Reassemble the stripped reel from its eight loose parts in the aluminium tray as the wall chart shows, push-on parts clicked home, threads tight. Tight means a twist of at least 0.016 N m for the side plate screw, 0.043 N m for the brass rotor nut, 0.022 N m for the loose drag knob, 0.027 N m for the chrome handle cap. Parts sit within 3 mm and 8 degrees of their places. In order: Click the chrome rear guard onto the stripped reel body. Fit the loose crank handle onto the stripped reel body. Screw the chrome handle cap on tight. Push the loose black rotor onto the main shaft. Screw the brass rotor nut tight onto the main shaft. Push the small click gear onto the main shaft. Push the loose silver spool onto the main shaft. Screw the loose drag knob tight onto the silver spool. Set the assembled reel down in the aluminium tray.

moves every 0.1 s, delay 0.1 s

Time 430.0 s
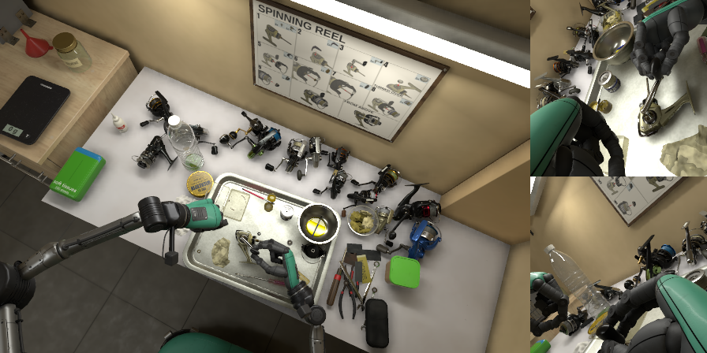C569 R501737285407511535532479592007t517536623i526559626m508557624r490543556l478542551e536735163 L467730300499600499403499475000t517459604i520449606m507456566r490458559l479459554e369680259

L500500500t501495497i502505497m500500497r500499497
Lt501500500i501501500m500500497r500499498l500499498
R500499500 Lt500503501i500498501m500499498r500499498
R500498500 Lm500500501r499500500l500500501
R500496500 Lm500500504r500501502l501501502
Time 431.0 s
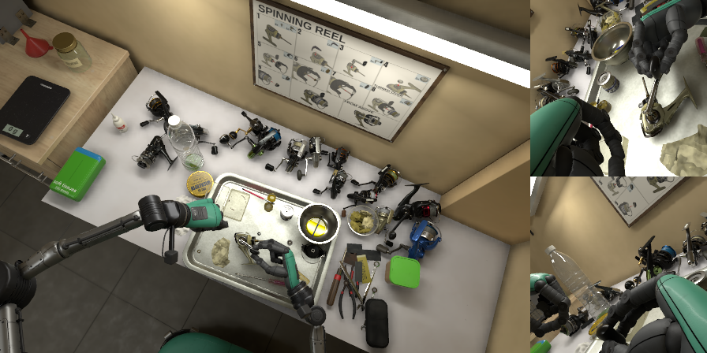C569 R501736285407511535532479592007t517536623i526559626m508557624r490543556l478542551e537735163 L467730300499600499403499475000t516459604i520450606m506456566r490458558l479459553e369680259

Lt502497498i502503498m500500497l500499498
Lt501502501i501498501m500499497r500499498l500499498
Lm500499499r500499499l500499500
R499499499 Li499498501m500500502r500501502l500501502
Lt501498498i500502498m500501505r500502504l501502503
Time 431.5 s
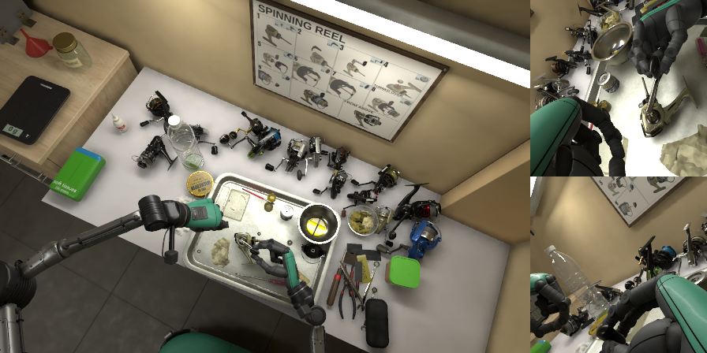C569 R501736285407511535532479592007t517536623i526559626m508557624r490543556l478542551e537735163 L467731300499600499403499475000t517461605i521448607m507455562r490456555l478458550e369680259

Lt502489494i502510493l501502503
R500499500 Lt503483489i503516488m500500502r500500501l501500501
Lt503485491i504513490m500499498r500499498l500499499
Lt502490494i503510494m500500497l500499498
Lt501495497i502505497m500500497r499499497
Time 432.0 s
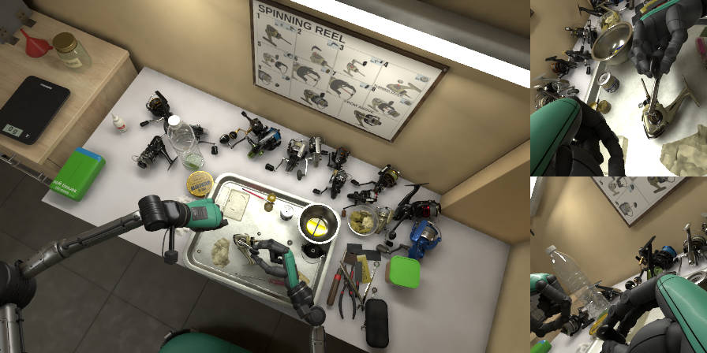C569 R501736285407511535532479592007t517536623i526559626m508557624r490543556l478542551e537735163 L467731300499600499403499475000t517459604i519449606m507455565r490458558l479459552e369680259

Lt501500500i501501500m500500497l500499498
R500501500 Lt500503501i500498501m500499498r500499498
R500502500 Lm500500501r500500501l500500501
R500503500 Lm500500504r500501502l501501502
R501504500t502525489i497489496m498488494 Lt501493496i501507496m500501505r500501504l501501503
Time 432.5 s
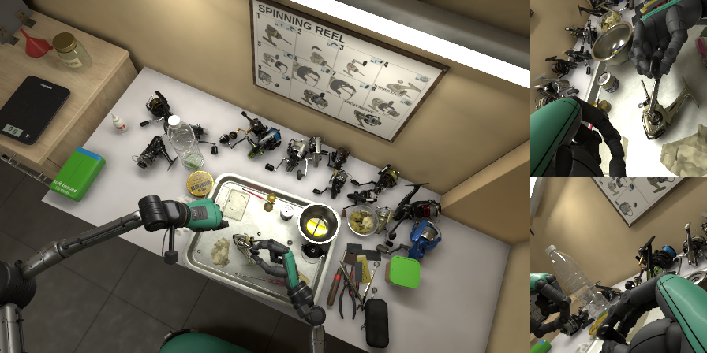C569 R501736285407511535532479592007t517536623i526559626m508557624r490543556l478542551e536735163 L467731300499600499403499475000t517462604i520447607m507455562r490457556l478458551e369680259

Rt500509497i499496499m499496498 Lt503485491i503514490r500501502
Rt500499500i500501500m500501500 Lt503482489i503516488m500500499r500500499l501500500
Rt499499500i500501500 Lt502487492i501511492m500500497l500499498
Rt499498500i500501500m500501500 Lt502492495i502507495r500499497
Rt499498500i500502500m500502500 Lt502497498i502503498m500500497l500500498
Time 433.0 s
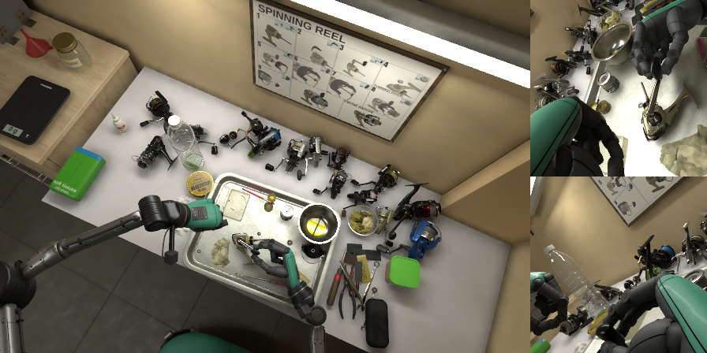C569 R501737285407511535532479592011t517534624i526561626m508559625r490543556l478542551e536735163 L467731300499600499403499475000t516459604i520450606m507456564r490458557l478458552e369680259

Rt499495500i500506500m500506500r500499501l500499501 Lt501502501i501498501r500499498l500499498
Rt499491500i499508499m500509500r500497503 Lm500499499l500500499
Ri498506499m499508500r500498506l501498505 Lm500500502r500500502l500501502
Rr500499504l501499504 Lt501498499i500502499m500500504r500501504l501502504
Rr500500503l501499506 Lt502489494i502510493m500501504
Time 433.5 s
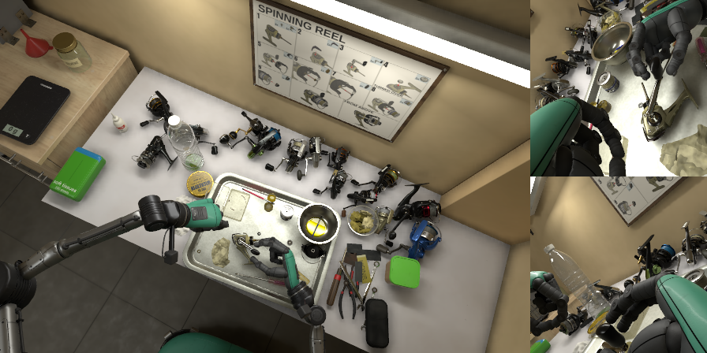C569 R501737285407511535532479592028t516525624i525569625m507568625r490540560l478540554e536735163 L467731300499600499403499475000t517461604i521448607m507456563r490457556l478459551e369680259

Rr500500502 Lt503482489i503516488m500500502r500500501l501500501
Rt499500501r500500502l500499504 Lt503485491i504513490m500499498r500499498l500499498
Rr500500502l500500502 Lt502490494i503510494m500500497
Rr500500502 Lt501495497i502505497m500500497r499499498l500499498
Rr500500502 Lt500500499i501501499m500500497r499499498l500499498
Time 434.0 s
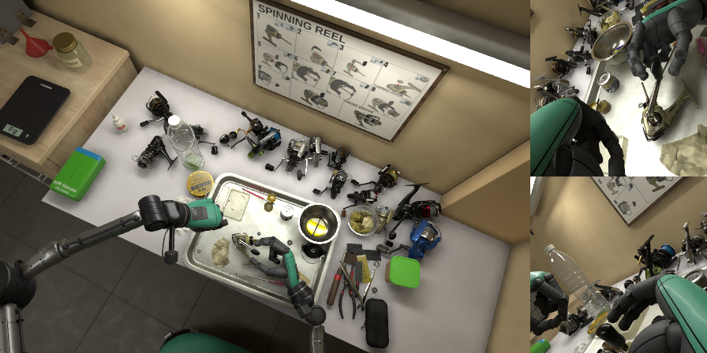C569 R501737285407511535532479592030t515524625i524569625m507569625r490540564l478539559e536735163 L467731300499600499403499475000t517459604i519449606m507456563r490457557l478459552e369680259

Rr500500502 Lt500503501i500498501m500499498r500499498
Lm500500501r500501500l500500501
R500499500 Lm500500504r500502502l501501503
R504496498 Lt501493497i501507496m500501505r500502504
R509492497 Lt502485491i503514490r500501502l501501502
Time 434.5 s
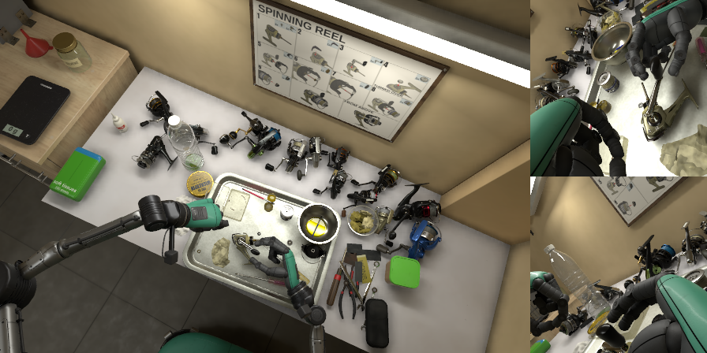C569 R501737285407511535532479592029t515525625i524569625m507569625r490540566l478539560e536735163 L467731300499600499403499475000t517462605i520447607m507456564r490458557l478459552e369680259

R512491495 Lt503482488i503516487m499500500r500499500l501500500
R512490495 Lt503487492i502511492m500500497r500499497l500499498
R511488495 Lt502492495i502507495
R513485495 Lt502497498i502503498m500500497l500499498
R514480495 Lt501502501i501499501m500499497r500499498l500499498
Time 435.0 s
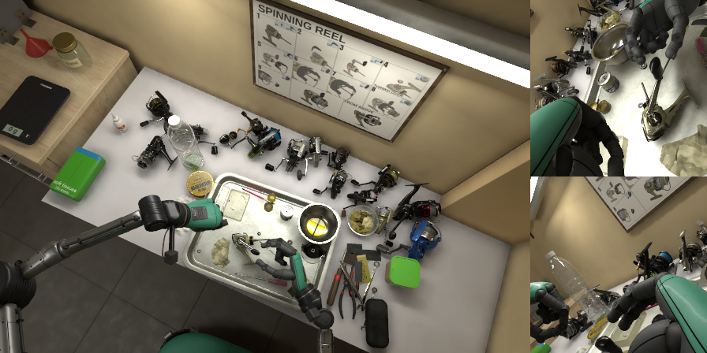C569 R507732283407511535532479592029t515525625i524569625m507569625r490540566l478539560e541733161 L467731300499600499403499475000t516459604i519450606m507456563r490458556l478458551e369680259

R516475494 Lt501503501i501498501m500499499r500499499l500500499
R516470493 Lm500500502r500500502l501501502
R516471493e521486494 Lt501498498i500502498m500501505r500501504l501502504
R511480496 Lt502489494i502510493
Lt503482489i503516488m500500502r500500501l500500501
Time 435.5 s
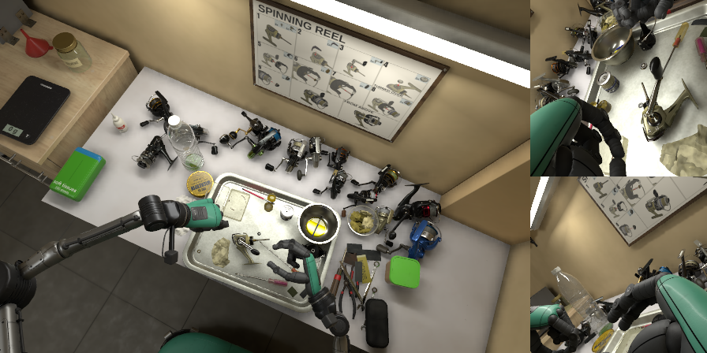C569 R514719280407512535532478592029t515525625i524569625m507569625r490540566l478539560e550727158 L467730300499600499403499475000t517461604i521449606m506456565r490458558l479459553e369680259

Lt503485491i504513490m500499498r500499498l500499498
Lt502489494i503510494m500500497
Lt501494497i502506497m500500497r499499498l500499498
Lt503495498i501499501m500500499
Lt521486499i498484512m499503516r500502503l500501500
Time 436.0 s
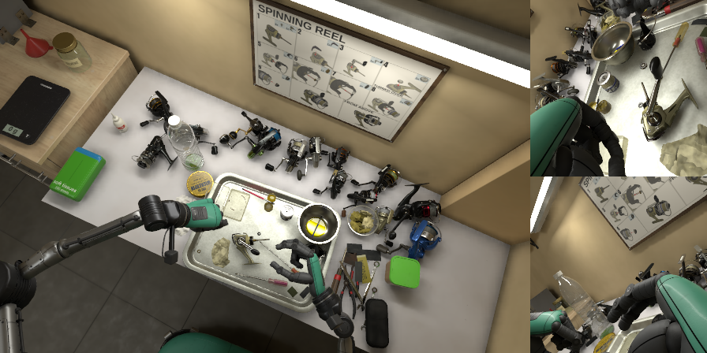C569 R515718280407511535532479592029t515525625i524569625m507569625r490540566l478539560e550727158 L467731300499600499403499475000t517459604i522450606m507456563r490457557l478458551e370680259

Lt536474493i498451516m498483551r500502532l502504514
Lt538462484i505418494m497431559r496469561l497491542
Lt523458475i507427479m499389520r491412548l485451550
Lt504462474r493397508l479419522
Lt497476482i502487487l483429493
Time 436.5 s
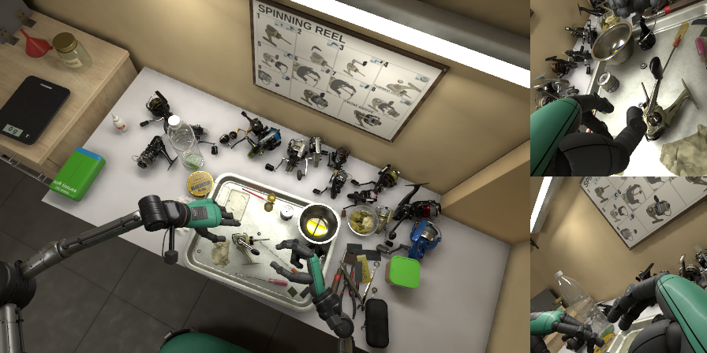C569 R515718280407511535532479592029t515525625i524569625m507569625r490540566l478539560e550727158 L467731300499600499403499475033t562416587i526364605m504371620r483403622l470434603e370680259

Lt498492493i499500501m500492492l494469487
Lt499506505i493522519m499521514r500503502l499493494
Lt495521513i490554529m499569519r502548521l503519511
Lt483534513i493580522m501598487r506591502l511559508
Lt470543502i497570507m503580458r507589463l517576479
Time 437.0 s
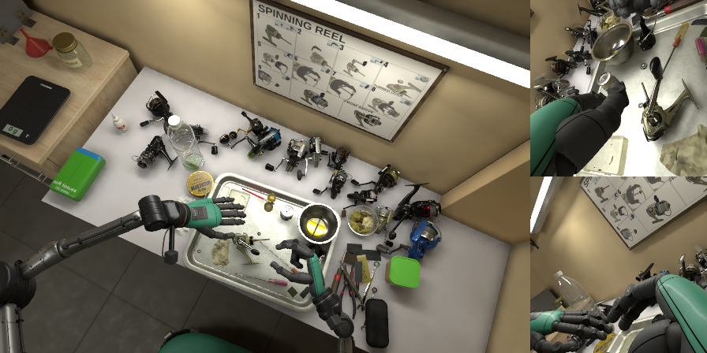C569 R515718280407511535532478592029t515525625i524569625m507569625r490540566l478539560e550727158 L467731300499600499403499475003t555413585i518394624m503397625r484387617l461393598e370680259

Lt472536496i500543497m502538456r505552451l514556461
Lt481521494i500513498r502514467l509520465
Lt491510496i500503499m500502493
Lt496502498i500502500m500500495r500500494l501500494
R509502496499500500500 L506498501501496499500t498503498i500503499l500500496
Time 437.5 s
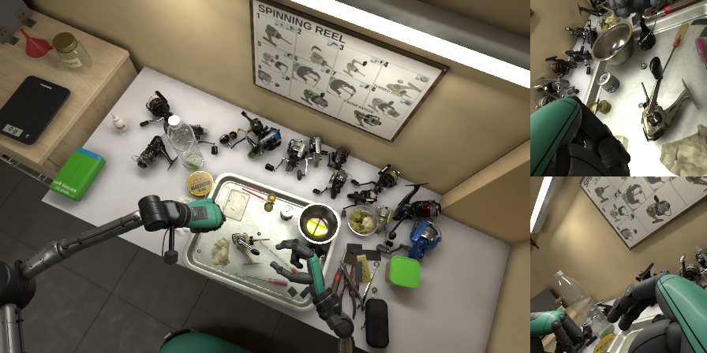C569 R515718280407511535532478592029t515525625i524569625m507569625r490540566l478539560e550727158 L467731300499600499403499475000t523454581i517450625m506457577r490460570l477462564e369680259

R524505489498500498500 L516495503502489496500i501504499
R538508484498500497500 L524492504504484494500i500502500r500500499
R543509482498500496500 L527491505504482493500r500500499
R542510483498500496500 L527491505504481493500e513499506
R541510483498500496500 L527491505504481493500
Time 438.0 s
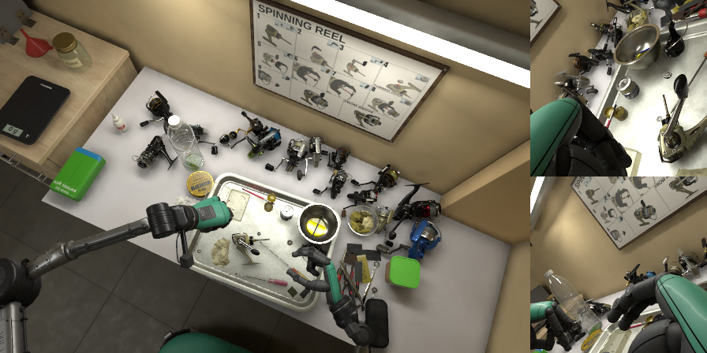C569 R529722273408516535531480593029t515525625i524569625m507569625r490540566l478539560e554724152 L477728303507600504411508455000t521456580i517454624m506456574r490460566l477462560e374680261

R542510483498500497500 L527491505504481493500
R542510482498500497500e510491492 L527493505504481493500
R540510484498500496500 L528496502505482494500
R536511485498499496500 L528503495506483495500
R527512489498499497500 L528508490507484495500
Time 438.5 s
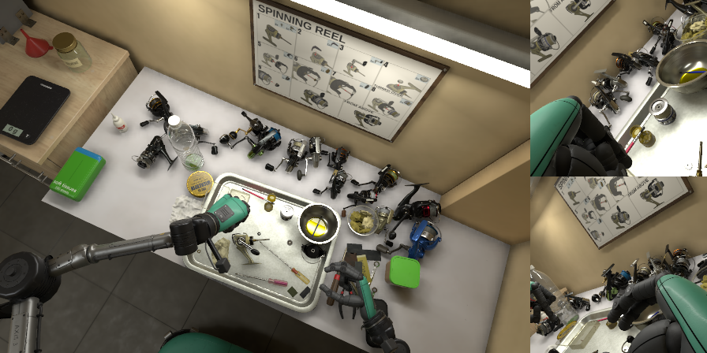C569 R550727265409523534530481593029t515525625i524569625m507569625r490540566l478539560e558720148 L491725305515598515431521430000t521456580i517454624m506456574r490460566l477462560e385684264

R518513492 L527510488508485495500
R510516496 L528509488509485496500e533516501
R504517498 L528509488509485496500
R500514500 L528509488508485495500
R499508500 L528510488508485495500
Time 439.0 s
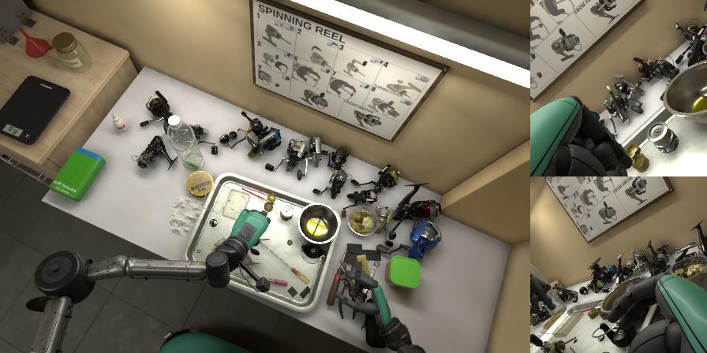C569 R557734262409525533529482594029t515525625i524569625m507569625r490540566l478539560e557721149 L505729300516593532454536419000t521456580i517454624m506456574r490460566l477462560e402693264

L527510488508485496500
L526511489508485496500
L523513490507488497500e538510489
L520514492504494498500
L516515494
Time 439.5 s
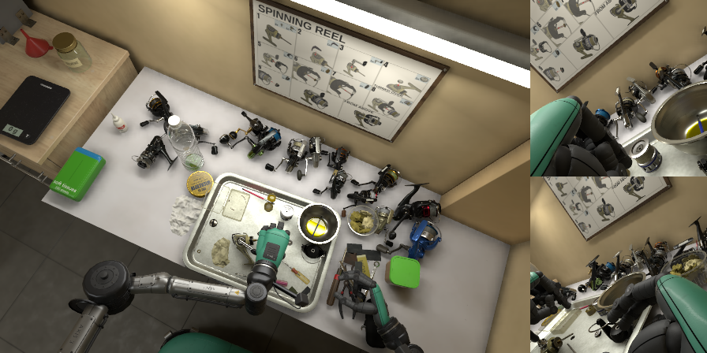C569 R557736262409525533529482594029t515525625i524569625m507569625r490540566l478539560e557722149 L518734295513587547476549416000t521456580i517454624m506456574r490460566l477462560e421700259

L513517495
L511518495
L511518495
L509514496
L505507498
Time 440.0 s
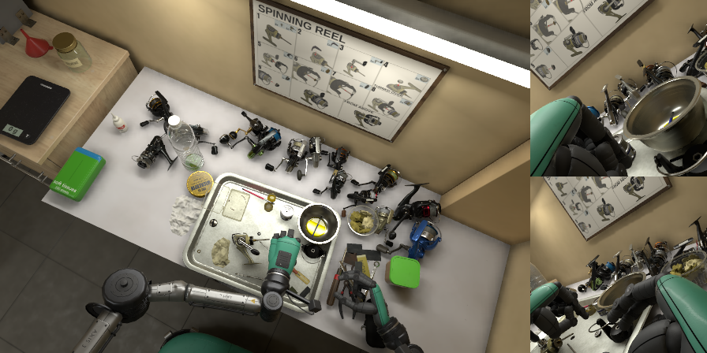C569 R557736262409525533529482594029t515525625i524569625m507569625r490540566l478539560e557722149 L524743293513587547476549416000t521456580i517454624m506456574r490460566l477462560e427703255

hold
hold
hold
L500504500500502500500
L501509500500505500500
L501512500500507500500
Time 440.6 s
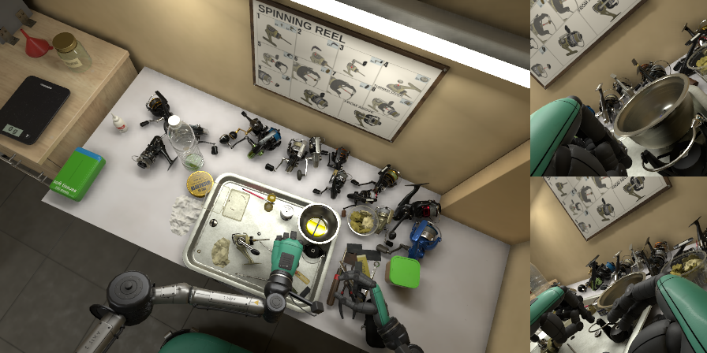C569 R557736262409525533529482594029t515525625i524569625m507569625r490540566l478539560e557722149 L525745293514587547475549417000t521456580i517454624m506456574r490460566l477462560e427704255

L501511500500508500500e493499503
L502509500e496499502
L502508500
L501508499
L500507500
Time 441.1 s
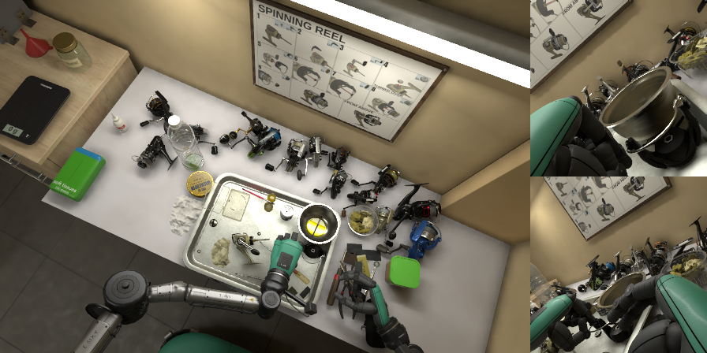C569 R557736262409525533529482594029t515525625i524569625m507569625r490540566l478539560e557722149 L526750293518587546468549419000t521456580i517454624m506456574r490460566l477462560e426704255

L497504501500499500500
L494502501500497500500
L492499501500496499500
L492499501500496500500
L492499502500496500500
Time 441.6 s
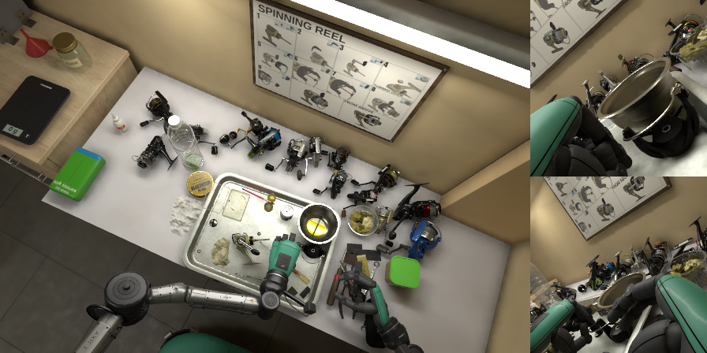C569 R557736262409525533529482594029t515525625i524569625m507569625r490540566l478539560e557722149 L524752293517587546471549418000t521456580i517454624m506456574r490460566l477462560e425705255

L492500501500496500500
L492500501500496500500
L492500501500496500500
L492500501500496500500
L492500501500496500500
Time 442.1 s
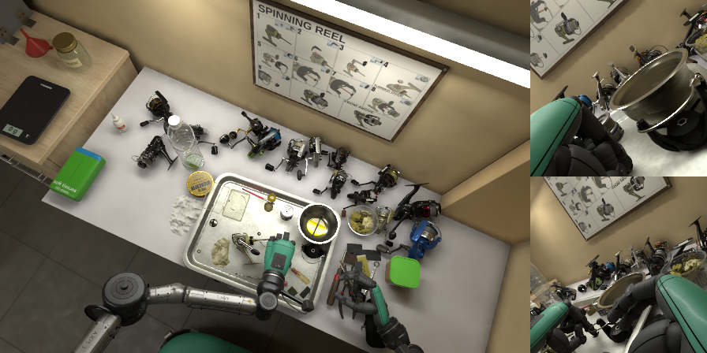C569 R557736262409525533529482594029t515525625i524569625m507569625r490540566l478539560e557722149 L520752294513587547477549416000t521456580i517454624m506456574r490460566l477462560e423706254

L495500501
Li500498501
hold
Li500498501
hold
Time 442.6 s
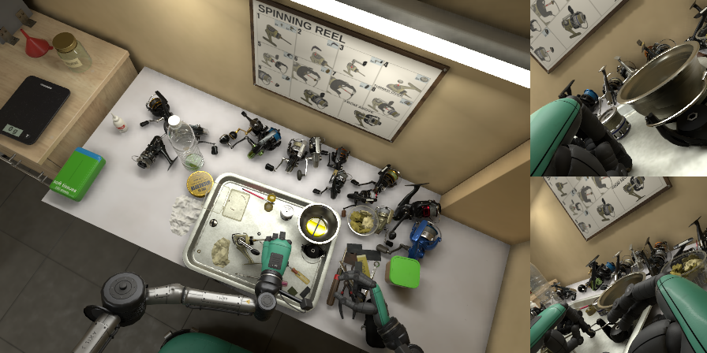C569 R557736262409525533529482594029t515525625i524569625m507569625r490540566l478539560e557722149 L518752294512587548479549415000t521456580i517452625m506456574r490460566l477462560e423707254

L500497500
L501492499i499499500e502494503
L501487499
L501483499i500499500
L500480500
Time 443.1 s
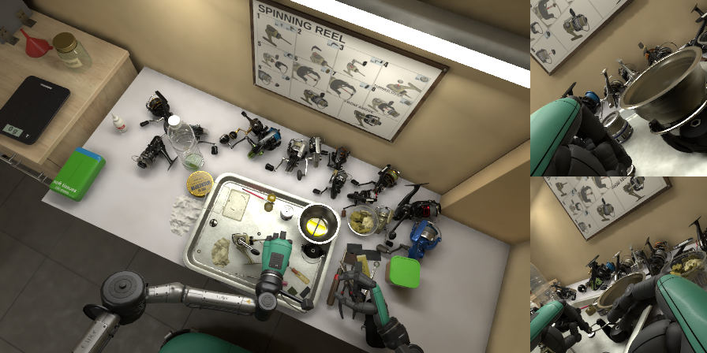C569 R557736262409525533529482594029t515525625i524569625m507569625r490540566l478539560e557721149 L519748294512587548479549416000t521456580i517454624m506456574r490460566l477462560e423705256

L500474501i500498501
L498469500i500498501
L496467500e496487508
L493468500496498501500e496486509
L489471502489496502500
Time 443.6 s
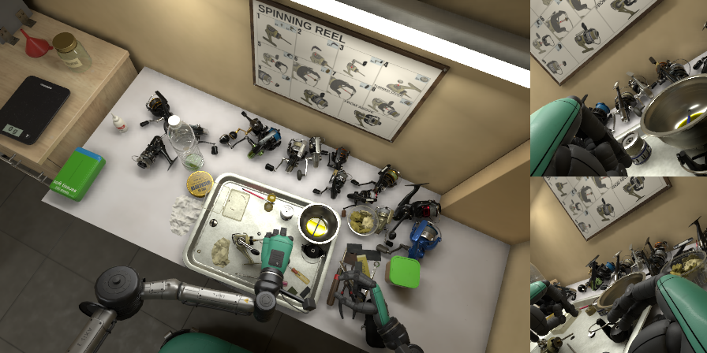C569 R557735262409525533529482594029t515525625i524569625m507569625r490540566l478539560e556721149 L518734294512587548479549415000t521456580i518453624m506456574r490460566l477462560e421699259

L485474502484495503500
L483476502482495503500i499500500
L481478501482494503500
L481479501482494504500
L485483501485496503500
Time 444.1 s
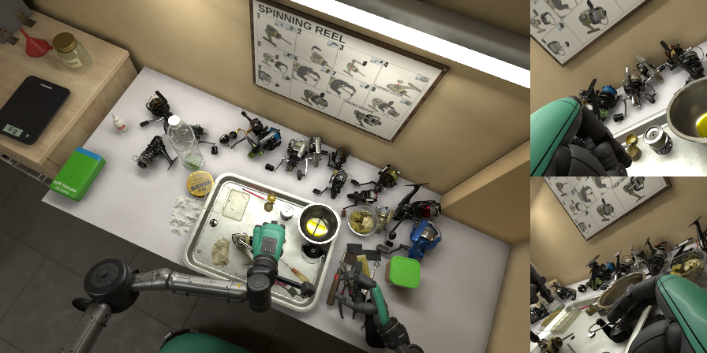C569 R557735262409525533529482594029t515525625i524569625m507569625r490540566l478539560e557722149 L509723294505597523486523404000t521456580i517452624m506456574r490460566l477462560e419695262

L492491500492498502500
hold
hold
hold
Lt500499502i500497501m500500501
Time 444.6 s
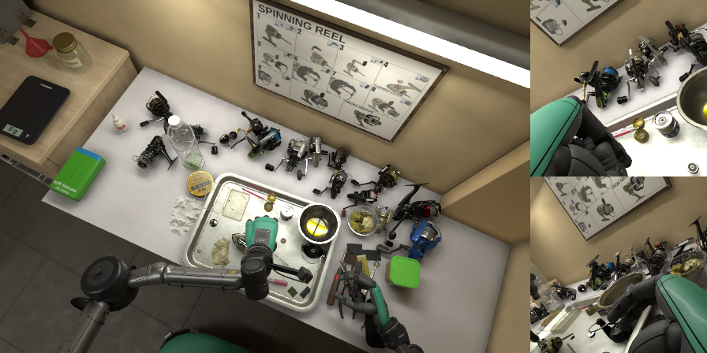C569 R557736262409525533529482594029t515525625i524569625m507569625r490540566l478539560e557722149 L506720294502599513488513402000t521456580i517452624m506456574r490460566l477462560e419694262

Lt499501516i499483504m500499511
Lt497517537i501463504m499490532
Lt494546541i505452500m499461547l501499500
Lt495551526i505460496m501441537
Li506476496m502449518
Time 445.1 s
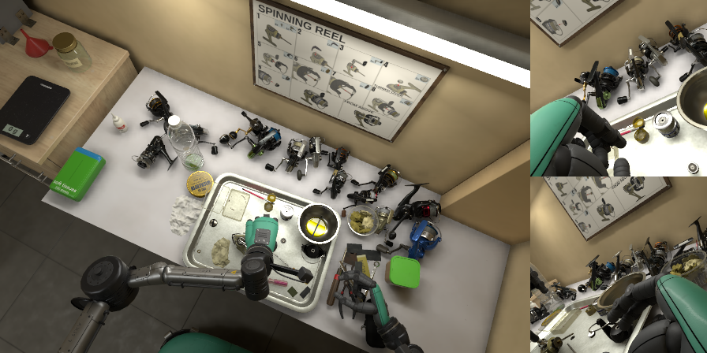C569 R557736262409525533529482594029t515525625i524569625m507569625r490540566l478539560e557722149 L506720294502599513488513402045t517484624i519412629m505435617r490460566l478461560e419694262

Lt499518498i503488497m501475503
Lm500491499
Lt500504499
L499500500t500499500i500501500m500500499
L489503496500496498500
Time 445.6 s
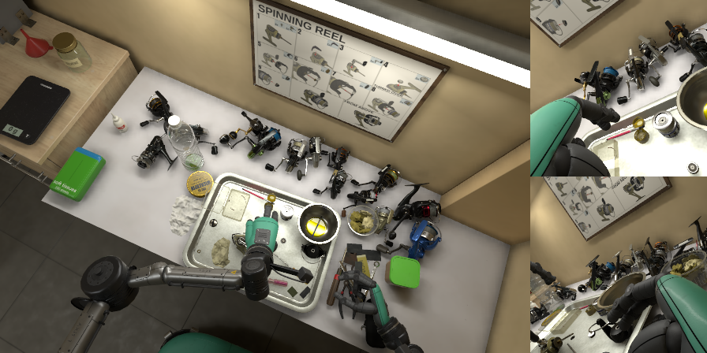C569 R557736262409525533529482594029t515525625i524569625m507569625r490540566l478539560e557722149 L506720294502599513488513402096t515512623i523395624m506394625r490460566l478461560e419694262

L477507491499491497500e482507500
L469510487499488496500
L468510487499487496500
L471512488499487496500
L475513491499488496500
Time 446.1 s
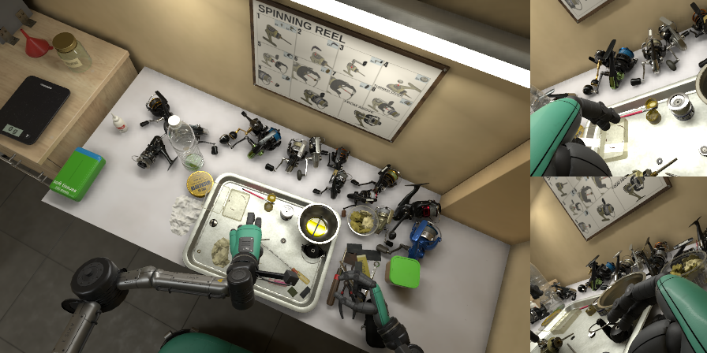C569 R557736262409525533529482594029t515525625i524569625m507569625r490540566l478539560e556721149 L494723289506599513506512401096t515510623i523396625m506396625r490460566l478461560e409700261

L482516494499492498500
L489519497
L496522500
L500524503
L501525503500500500500e497505497
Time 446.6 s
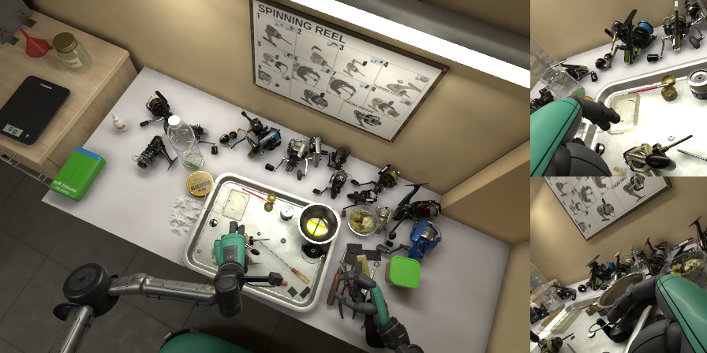C569 R557735262409525533529482594029t515525625i524569625m507569625r490540566l478539560e556721149 L488733287507599512515511402096t515510623i523396625m506396625r490460566l478461560e405705258

L501523503
L501515502
hold
L500501500
hold
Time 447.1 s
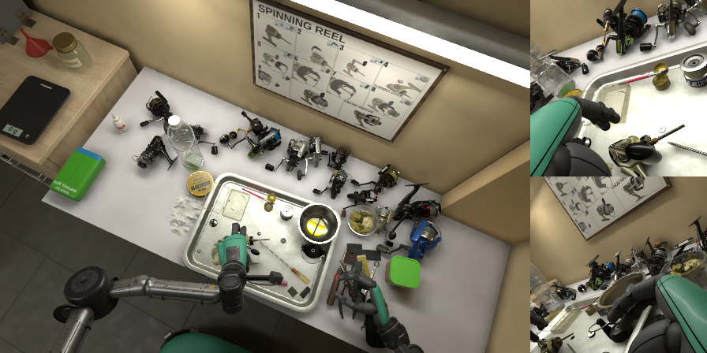C569 R557736262409525533529482594029t515525625i524569625m507569625r490540566l478539560e556721149 L489741288507599512515511402096t515510623i523396625m506396625r490460566l478461560e404706257

hold
L500505501
L500511501501500500500
L500516501
L500515501
L501513501
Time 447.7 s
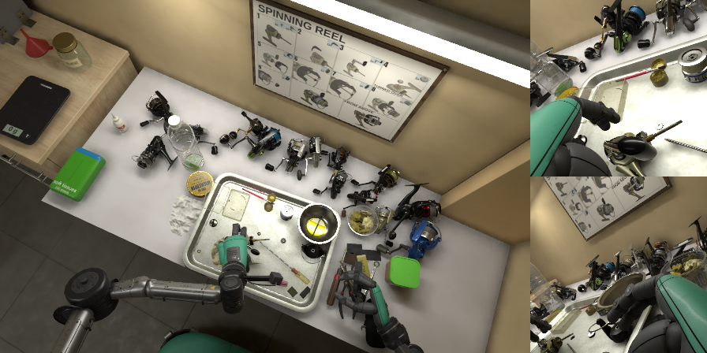C569 R557736262409525533529482594029t515525625i524569625m507569625r490540566l478539560e556721149 L489745288507599513515512402096t515510623i523396625m506396625r490460566l478461560e404708256

L501510501
L500509501
L500508501
L500505501
hold
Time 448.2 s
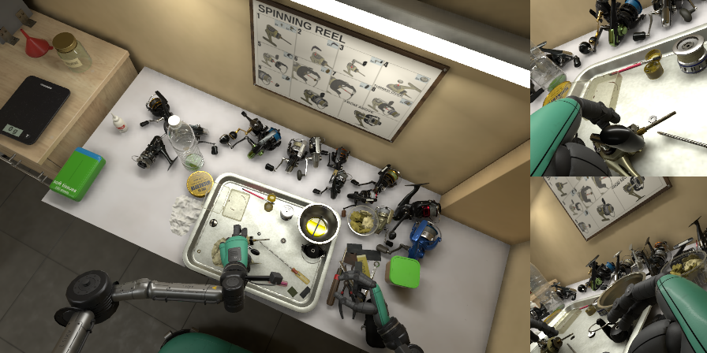C569 R557736262409525533529482594029t515525625i524569625m507569625r490540566l478539560e556721149 L489750289507599513515512402096t515510623i523396625m506396625r490460566l478461560e404709255

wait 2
Lt500494501i500507501m500506501
hold
L500500500i500506500m500501500
Lt500502500i501504500
Li501504500
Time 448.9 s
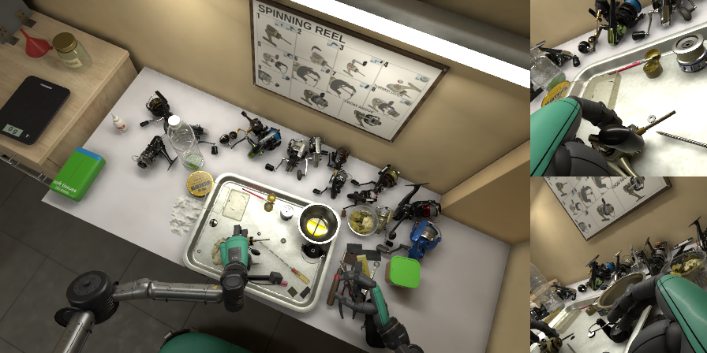C569 R557736262409525533529482594029t515525625i524569625m507569625r490540566l478539560e556721149 L489750289507599513515512402090t515506624i523404625m506398625r490460566l478461560e404709255

Li500505500
Lt500494502i500503501m500504501l501500499
Lt500480503i499509501m500511500r500500498l501500497
Lt501466503i499515501m500517500r500500497
Lt501464501i499518500m500517499r500500497l501500497
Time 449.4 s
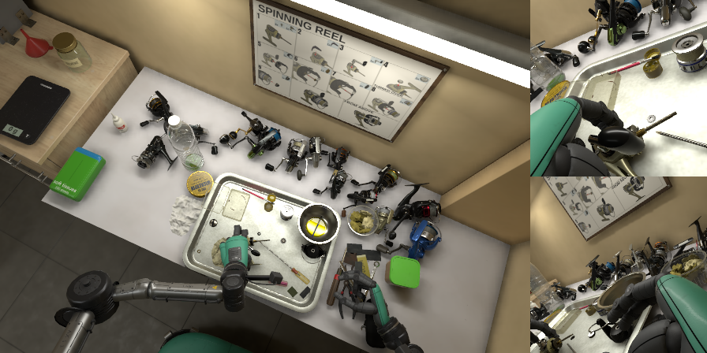C569 R557736262409525533529482594029t515525625i524569625m507569625r490540566l478539560e556721149 L489750289507599513515512402086t515505625i524407626m506401625r490460565l479461558e404709255

Lt501464501i499519500m500518500r500500497l501500497
Lr500500497
Lr500500497l500500498
Lm500518499r500500497l500500498
hold
Lr500499497l500499498
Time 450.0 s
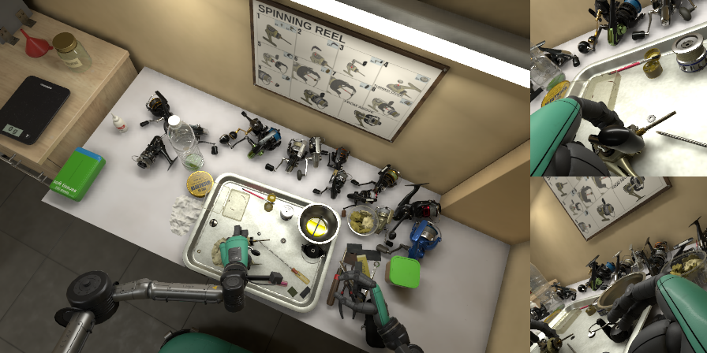C569 R557736262409525533529482594029t515525625i524569625m507569625r490540566l478539560e556721149 L489750289507599513515512402084t515504625i524408626m506401626r490460558l479460553e404709255

hold
hold
Lt502465501r500499499l500499499
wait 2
L500493500r499499499l500499499
L500486500
L501481500e502492506
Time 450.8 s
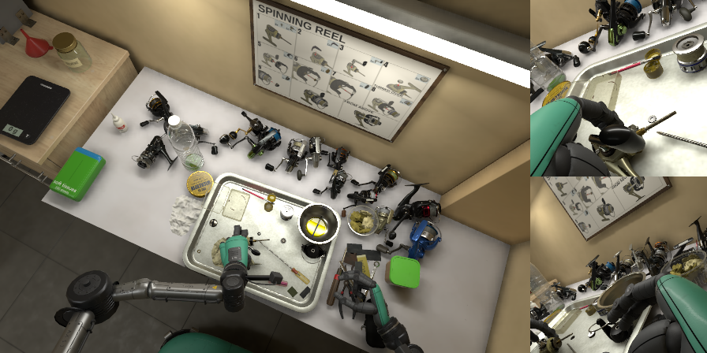C569 R557736262409525533529482594029t515525625i524569625m507569625r490540566l478539560e556721149 L489748289507599513515512402084t515504625i524408626m506401626r490458556l478458551e404709256

L502482499500501500500
L505485499499507501500
L508490499498513502500
L510493500497517503500
L511495500496518503500
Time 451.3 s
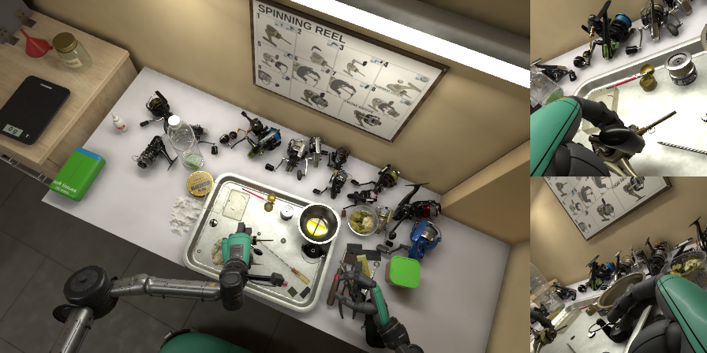C569 R557735262409525533529482594029t515525625i524569625m507569625r490540566l478539560e557722149 L492742289506599509500509400084t515504625i524408626m506401626r490458556l478458551e404705258

L511495500496518503500
L511495499496518503500
L511496499497519503500e498491505
L512496499497519503500e499490505
L512496500496518503500e501491504
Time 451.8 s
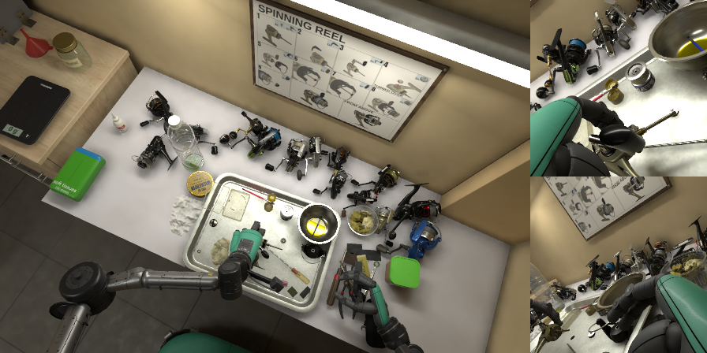C569 R557736262409525533529482594029t515525625i524569625m507569625r490540566l478539560e557722149 L497741288502600501468502405084t515504625i524408626m506401626r490458556l478458551e403701260

L512497500496518502500e503493503
L513498501498518501500e502495503
L513500501500518500500e501496502
L513501502500518500500
L513501503500518500500
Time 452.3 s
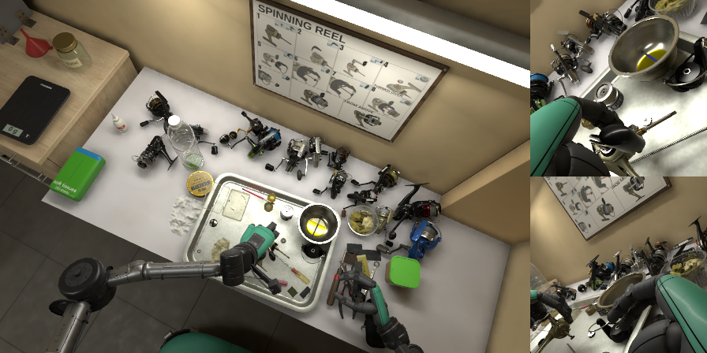C569 R557735262409525533529482594029t515525625i524569625m507569625r490540566l478539560e557721149 L504741289499600498440497420084t515504625i524408626m506401626r490458556l478458551e405698262

L513502503500517499500t501466501r500499500
L513502504500517499500
L513502504500518499500
L514501503500518499500
L514501503501518499500
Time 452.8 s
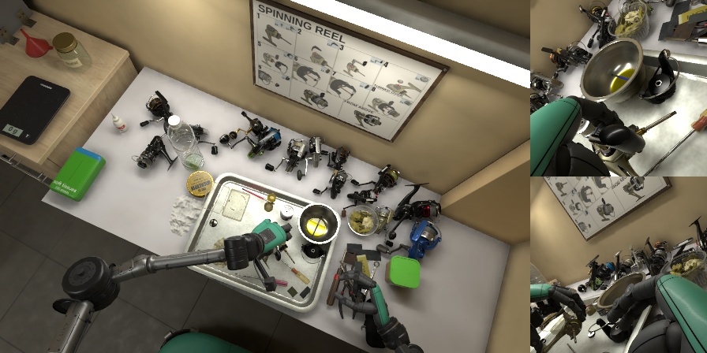C569 R557736262409525533529482594029t515525625i524569625m507569625r490540566l478539560e556721149 L511742290498600497418497442084t515504625i524408626m506401626r490457556l478458551e408697262

L513501503501517500500
L508501502500511500500
hold
L500499500500500499500
hold
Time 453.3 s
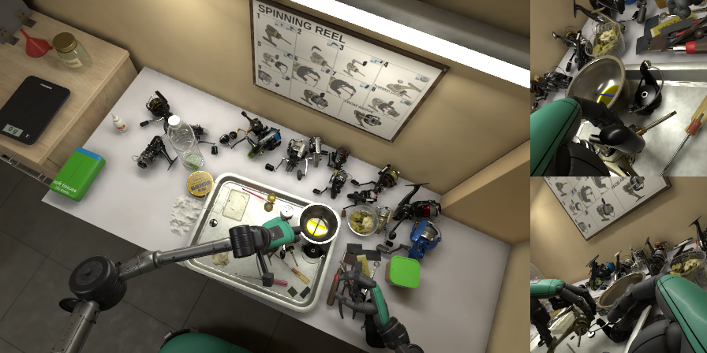C569 R557736262409525533529482594029t515525625i524569625m507569625r490540566l478539560e556721149 L514743291498600498410497456084t515504625i524408626m506401626r490457556l478458551e411697262

hold
L498502499501493499500
L497504499502487499500
L497506499502486500500
L499505500501490500500e502501500
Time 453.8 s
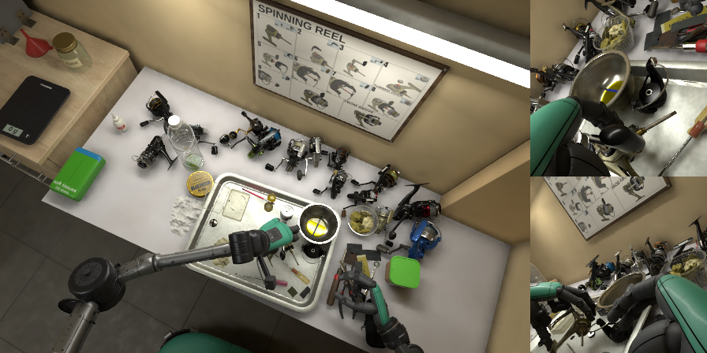C569 R557736262409525533529482594029t515525625i524569625m507569625r490540566l478539560e556721149 L513744291499600500417499445084t515504625i524408626m506401626r490457556l478458551e410698261

L501505499500492500500
L501504499500493500500
hold
hold
hold
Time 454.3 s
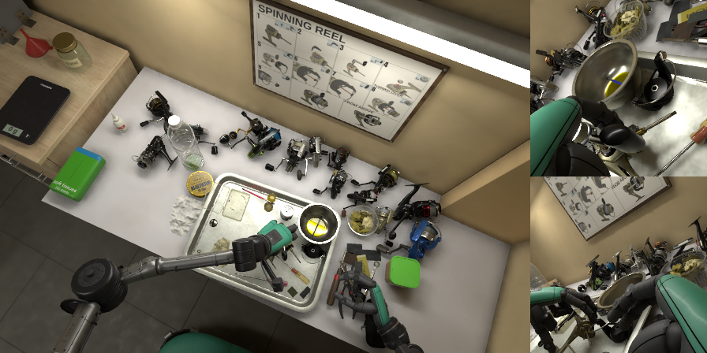C569 R557736262409525533529482594029t515525625i524569625m507569625r490540566l478539560e557722149 L514746291499600500422499437084t515504625i524408626m506401626r490457556l478458551e411699261

hold
L501500500
L502501500
L501502499500500501500
L500502499
L500502500
hold
